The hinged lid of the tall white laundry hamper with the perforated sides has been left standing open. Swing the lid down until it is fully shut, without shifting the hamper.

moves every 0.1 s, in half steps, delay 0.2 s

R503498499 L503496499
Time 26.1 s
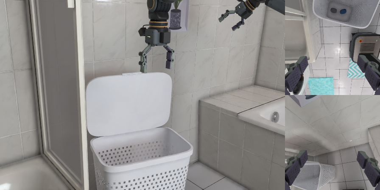C518 R619523647441568544580540545106e705510564 L517555491500600500578500562106e559453437

hold
L497496503501494503500
L487496510504486506500
L473494521507476510500
L462494531508466512500
L454492545511454516500
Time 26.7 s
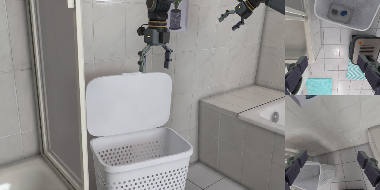C518 R619523647441568544580540545106e704510564 L516554492498600501575501566106e560454436

L449492561514446517500
L450490578517438516500
L452488599520434513500
L457482621522430510500
L466474640523430508500
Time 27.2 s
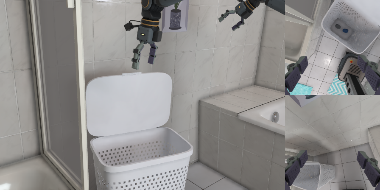C518 R619523647441568544580540545106e704510564 L505553504486599508544499590106e565472441

L476462658524432506500
L487448667523436503500
L497434669523442502500
L506422664522448499500
L512418650520456500500
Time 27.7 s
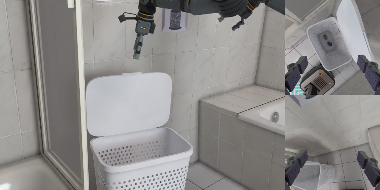C518 R619523647442568544580540544106e704510564 L498546537477596515494483598106e569493467

L517420630516464498500
L518430602513472499500
L516446573509480500500
L511466540506488501500
L506484516
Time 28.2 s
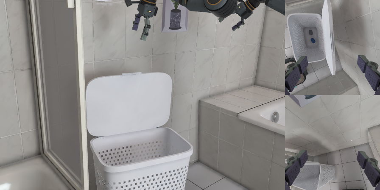C518 R619523647441568544580540544106e704510564 L500530567474594520464471589106e570495497

hold
L503498499
hold
hold
hold
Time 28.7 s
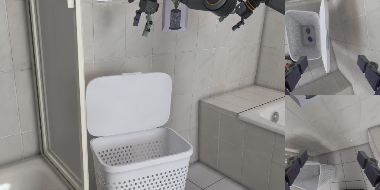C518 R619523647441568544580540545106e705510564 L501527570473594520461470587106e571494501

hold
R503498499 L503496497
hold
L503496497
hold
hold
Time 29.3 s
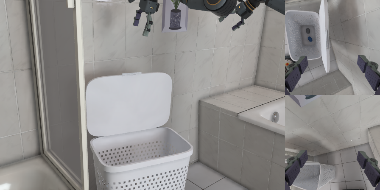C518 R619523647441568544580540545106e705510564 L501527570473594521461470587106e571494501

R503500499
R503508499e497510503 L503506499e498506505
R503522499e497524503 L503520499e498520505
R503538499e497540501 L503538499e498538504
R501552498e498548499 L501552498e500546504
R501558498e498550499 L501558498e501550503
R501558498e498550499 L503558499e501550503
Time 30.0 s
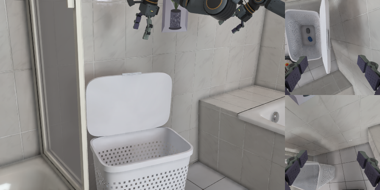C518 R620528647441568544580540545106e705513564 L501532570473594520461470587106e571498501

R503550499e497550501 L503552497e500548504
R503548499e497550501 L503548497e498548504
R503546499e497550503 L503544497500500500500e498546504
R503546499e497550503 L503544499e498546505
R501546498e497550503 L503546499e498546505
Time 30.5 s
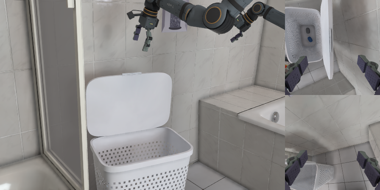C518 R620540647441568544580540545106e705524564 L501545570473594520461470587106e571509501

R501544498e497550503 L501546498e498546505
R503546499e497550503 L501546498e498548504
R503544499e498550504 L501544498e498548504
R503536499e498550505 L503536499e496546505
R503522499e495536507 L503520499e498532505
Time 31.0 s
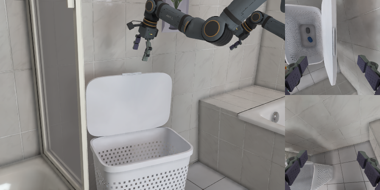C518 R620551647441568544580540545106e705536564 L501556570473594520461470587106e571520501

hold
hold
hold
hold
R501500498
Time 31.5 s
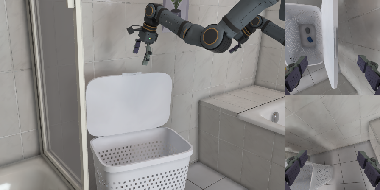C518 R620555647441568544580540545106e705542564 L501559570473594520461470587106e571527501

L503500499500500500460
L500508511500500500460
L495520526500500500460
L493532536500500500460
L493538532500500500460
L496540524500500500471
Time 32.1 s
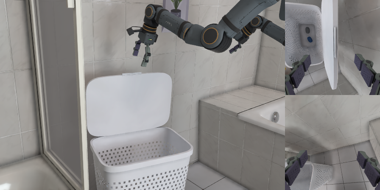C518 R620555647441568544580540545106e705542564 L501561572473594520461470587090e571526503

L495540515
L498540510
L499538506
L500536504
L501534503
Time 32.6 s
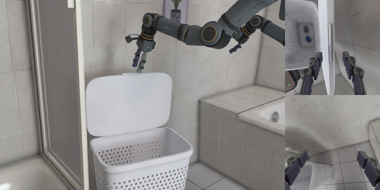C518 R619555647441568544580540545106e705542564 L499570578474594520461471587048e572524509

L502530501
L503526499502500501488
L505516493
L508506488
L511500474
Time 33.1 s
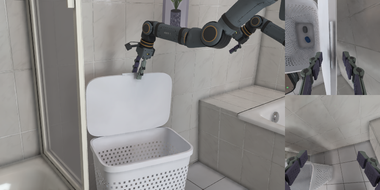C518 R619555647441568544580540545106e705542564 L499578579473594520461470587047e573524510

L516500463503500499500
L524506447507502499500
L529510434511502500500
L534516423513502499500
L535522417514502498500
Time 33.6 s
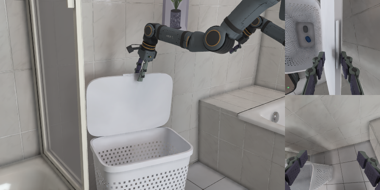C518 R620555647441568544580540545106e705542564 L501580573473594522461468587036e575529503

L535530415516506494500
L535538415519508491500
L536546413521508487500
L536552413522510486500
R503498499 L536558413523512484500
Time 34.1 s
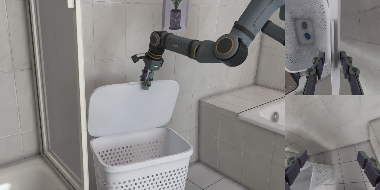C518 R620555647441568544580540545106e705542564 L509585555476591534463459584036e578533476

L533562416523512484500
L531566420524512486500
L530570423522510490500
L528576427518506495500
L527582433515502500500
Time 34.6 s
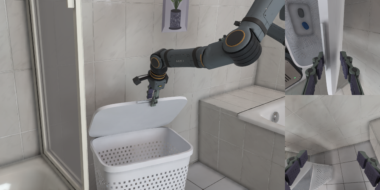C518 R620555647441568544580540545106e705542564 L517599537490586550465450579036e578527454

L526588441511498509500
L527592449508492517500
L527596455505488522500
L524598460504484526500
L521596468504482526500
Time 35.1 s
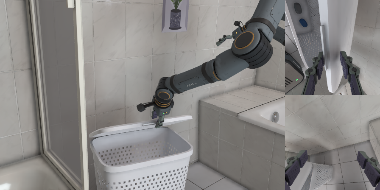C518 R619555647441568544580540545106e704542564 L522618523489579560467440573036e585528450

L518590475503482523500
L515582480501486518500
L511570485
L508554488498496505500
L507538490
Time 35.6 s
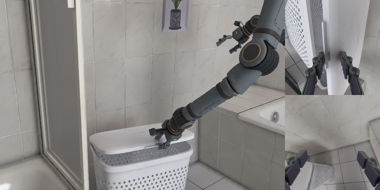C518 R620555647441568544580540545106e704542564 L526639516468573560470432567036e593536459

L507524490
L508514488
L507508490
L506506492
L502504495
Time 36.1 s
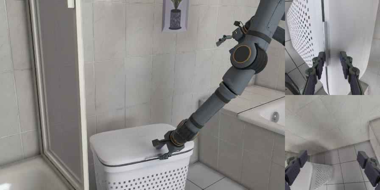C518 R619555647441568544580540545106e704542564 L528648513466573559470432567036e590538470

hold
hold
hold
hold
L503496499500500500540
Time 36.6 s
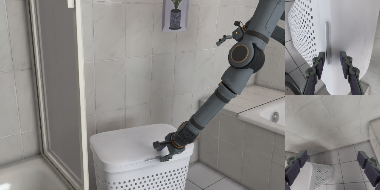C518 R620555647441568544580540545106e704542564 L528649512466573559470432567036e589538472

L505492493500500500540
L508484486500500500540
L515470472500500500540
L521454463502500501540
L524440456502500501536
L527434455
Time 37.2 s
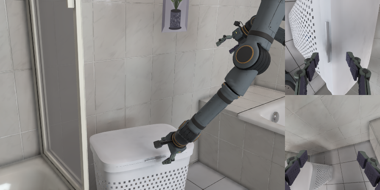C518 R619555647441568544580540545106e704542564 L529647510466573559470432567070e592538465

L524434460
L517440471
L512460483
L505480493
hold
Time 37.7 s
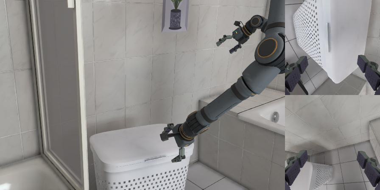C518 R620555647441568544580540545106e704542565 L534634500466573559470432567106e599530443

hold
hold
hold
hold
hold
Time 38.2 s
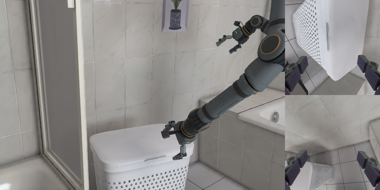C518 R619555647441568544580540545106e704542565 L535632500466573559470432567106e599528441

hold
hold
hold
hold
hold
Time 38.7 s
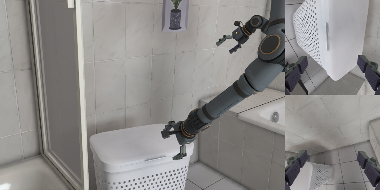C518 R619555647441568544580540545106e704542564 L535632500466573559470432567106e599528441

hold
hold
hold
hold
hold
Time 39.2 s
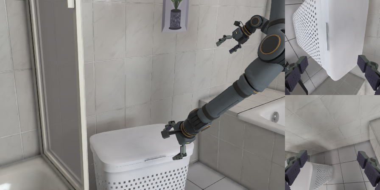C518 R619555647441568544580540545106e704542564 L535632500466573559470432567106e599528441

done
